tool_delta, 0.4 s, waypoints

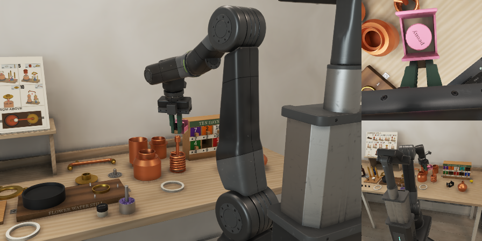R -16 295 1111, 5 98 19, 96 0 -26, 13. Base. Camera 506, 0 23 97, 100 0 0

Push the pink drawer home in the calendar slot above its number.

R615588545507501464488 B500500500
